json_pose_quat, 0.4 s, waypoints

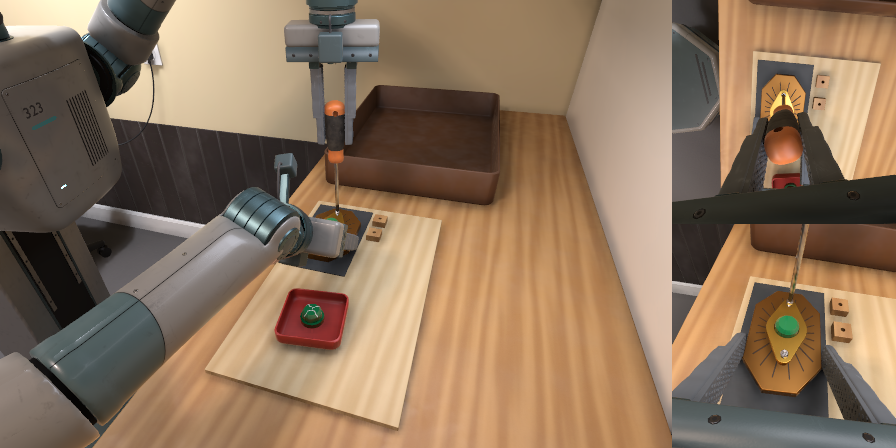R 583 -68 829, 16 76 -63, 98 -20 0, 88. L 597 -7 991, 0 0 -100, 100 3 0, 32. Base. Camera 674 -622 1256, -10 81 -58, 99 11 -2
{"right": {"position": [0.583, -0.068, 0.829], "rotation": [0.273, -0.700, -0.570, -0.334], "gripper": 0.088}, "left": {"position": [0.597, -0.007, 0.991], "rotation": [0.001, -0.696, -0.718, 0.000], "gripper": 0.032}, "base": [0.000, 0.000, 0.000]}

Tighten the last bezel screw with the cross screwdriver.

{"right": {"rotation": [0.272, -0.700, -0.570, -0.333], "gripper": 0.077}, "left": {"position": [0.594, -0.006, 0.986], "rotation": [-0.001, -0.909, -0.416, 0.000], "gripper": 0.000}}
